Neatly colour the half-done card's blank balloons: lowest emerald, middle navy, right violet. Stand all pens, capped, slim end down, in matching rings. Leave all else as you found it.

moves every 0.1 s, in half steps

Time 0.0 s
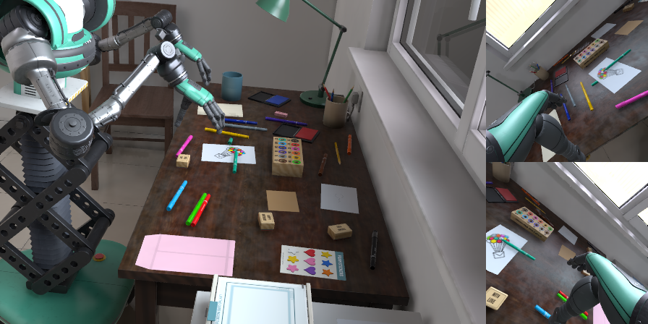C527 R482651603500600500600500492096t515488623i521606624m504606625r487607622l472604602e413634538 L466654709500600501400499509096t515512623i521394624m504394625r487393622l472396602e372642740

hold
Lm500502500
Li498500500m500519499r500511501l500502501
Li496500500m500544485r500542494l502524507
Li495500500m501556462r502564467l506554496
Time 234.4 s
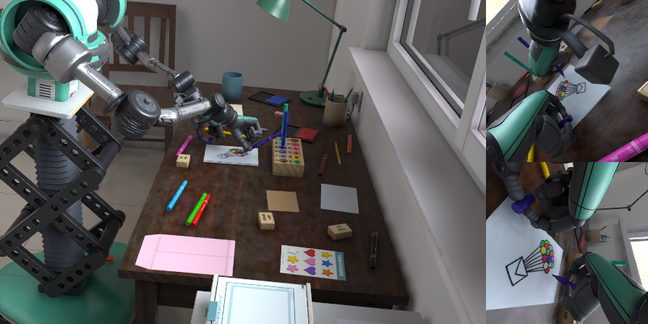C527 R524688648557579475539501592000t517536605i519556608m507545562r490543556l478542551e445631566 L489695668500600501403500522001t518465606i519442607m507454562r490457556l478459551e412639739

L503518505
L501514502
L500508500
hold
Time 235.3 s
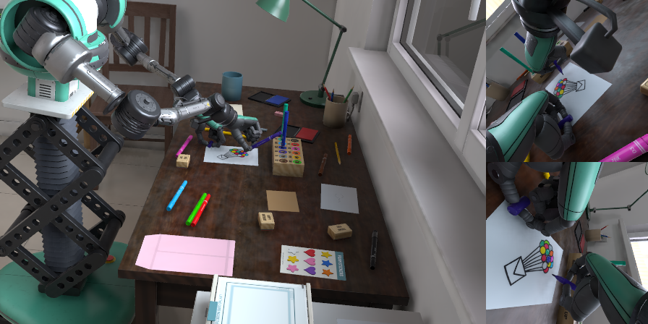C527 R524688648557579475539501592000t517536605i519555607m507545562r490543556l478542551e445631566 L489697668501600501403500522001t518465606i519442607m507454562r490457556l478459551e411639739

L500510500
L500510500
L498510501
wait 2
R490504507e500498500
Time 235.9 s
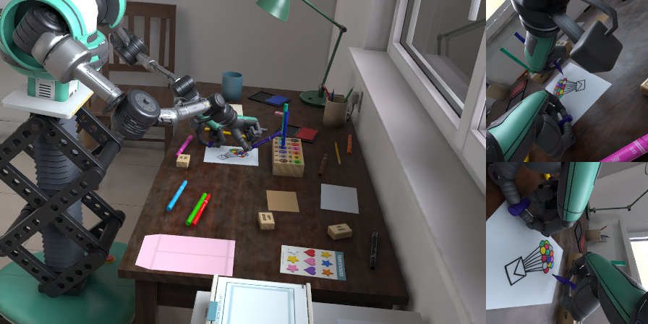C527 R524688648557579475539501592000t517536605i519555607m507545562r490543556l478542551e445631566 L489698668501600500403501523001t518464605i519442606m507454562r490457556l478459551e411639739

R482508513
R480512517 L498508501
R482514516
hold
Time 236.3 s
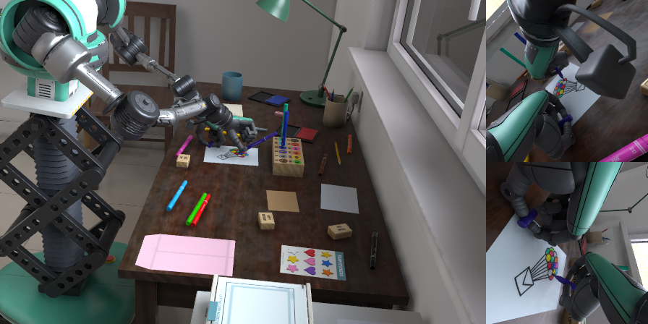C527 R520690650557579476539500592000t517536605i519555607m507545562r490543556l478542551e444632567 L489698668501600500403501522001t518464605i519442606m507454562r490457556l478459551e411639739

R497502502
hold
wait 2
R506504501t504519490
R510508500
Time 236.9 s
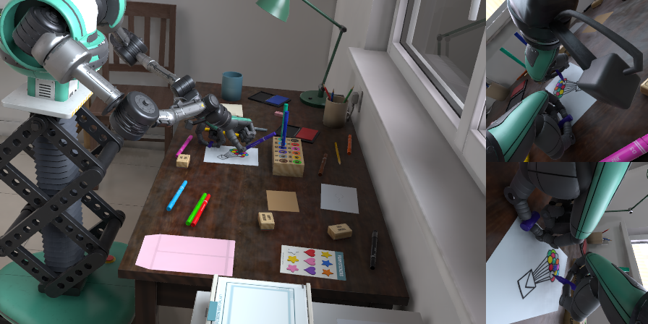C527 R520690651557579475539501592000t518536605i519555607m507545562r490543556l478542551e444633568 L489698668501600500403501522001t518464605i519442606m507454562r490457556l478459551e411639739

hold
hold
hold
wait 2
R503502500
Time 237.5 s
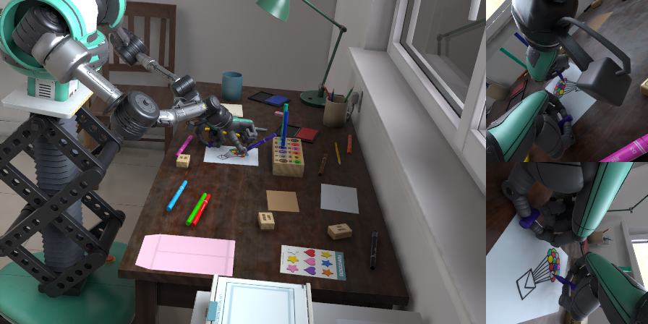C527 R521691651557579476539500592000t518536605i519555607m507545562r490543556l478542551e444633568 L489698668501600500403501522001t518464605i519442606m507454562r490457556l478459551e411639739

R506502501
hold
R503500500
hold
hold
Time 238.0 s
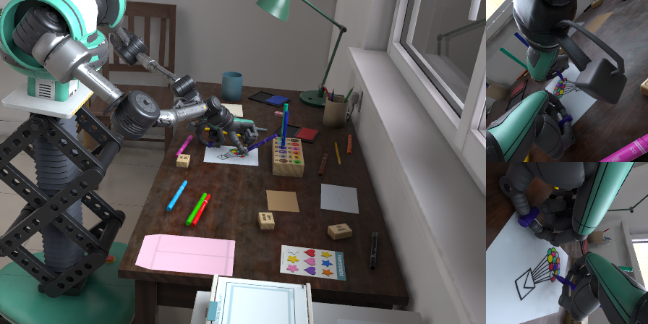C527 R521692651557579475539501592000t518536605i519555607m507545562r490543556l478542551e444633569 L489698668501600500403501523001t518464605i519442606m507454562r490457556l478459551e411639739

hold
R503502500
hold
R503502500
hold
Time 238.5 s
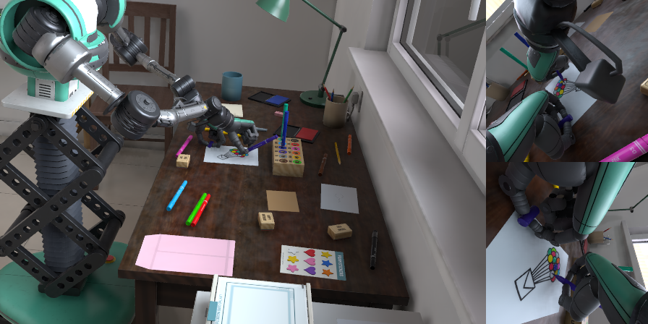C527 R522692651557579476539500592000t518536605i519555607m507545562r490543556l478542551e445633569 L489698668501600500403501522001t518464605i519442606m507454562r490457556l478459551e411639739

hold
Lt501493498
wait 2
R505500497
R509500496
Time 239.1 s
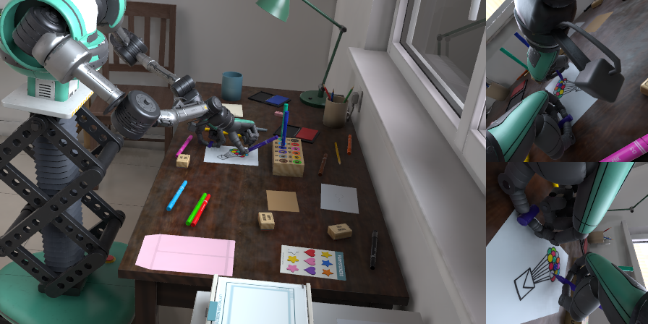C527 R522692651557579476539500592000t518536605i519555607m507545562r490543556l478542551e445633569 L489698668501600500403501522001t518465605i519442606m507454562r490457556l478459551e411639739

R509496496t502519491i505479482
R504492499
R506492501
R508494504
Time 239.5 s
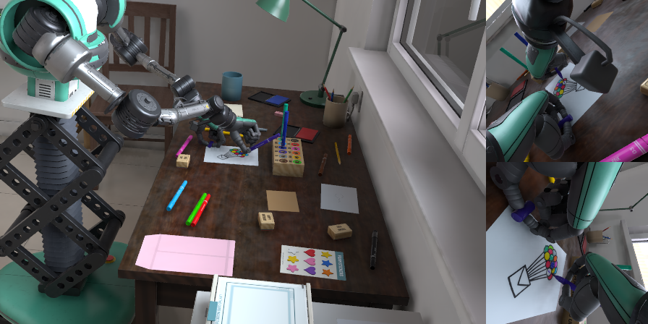C527 R524691650557579475539501592000t518535606i519555607m507545562r490543556l478542551e445632569 L489698668501600500403501522001t518465605i519442606m507454562r490457556l478459551e411639739

R506498505
hold
hold
R502500499
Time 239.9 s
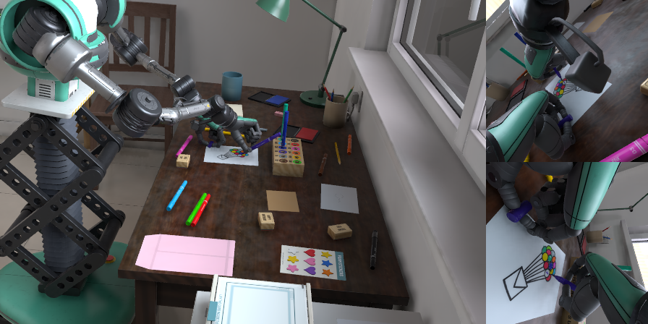C527 R524690651557579475539501592000t518535606i519555607m507545562r490543556l478542551e445632570 L489698668501600500403501522001t518465605i519442606m507454562r490457556l478459551e411639739

hold
hold
hold
R489502505
R483502510
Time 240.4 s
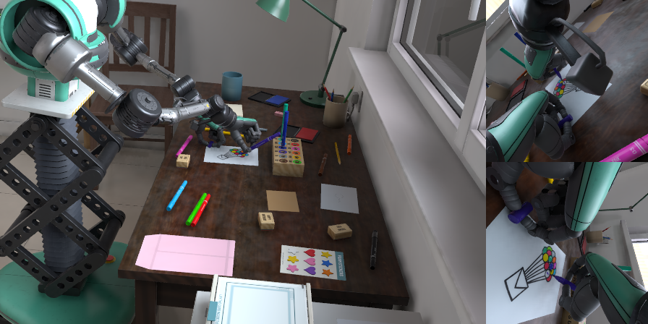C527 R524690651557579475539501592000t518535606i519555607m507545562r490543556l478542551e445632570 L489698668501600500403501522001t518465605i519442606m507454562r490457556l478459551e411639739

R484506509
R497508502
R506508498
R510504497
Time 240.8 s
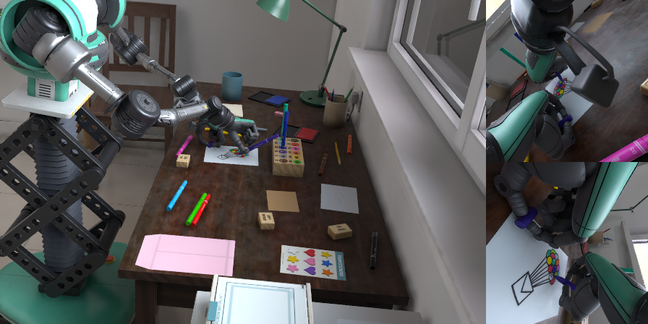C527 R522692652557579475539501592000t517535606i519555607m507545562r490543556l478542551e445633570 L489698668501600500403501522001t518465605i519442606m507454562r490457556l478459551e411639739

R512500496
R511500495
R509496496
R502492499
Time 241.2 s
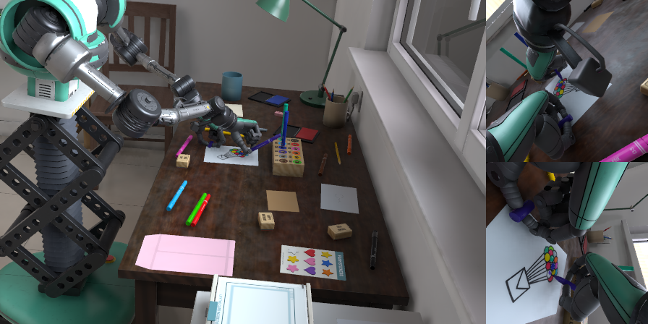C527 R524691651557579475539501592000t517535606i519555607m507545562r490543556l478542551e445632571 L489698668501600500403501522001t518465605i519442606m507454562r490457556l478459551e411639739

R490492503
R482496506
R485504503
R496510501
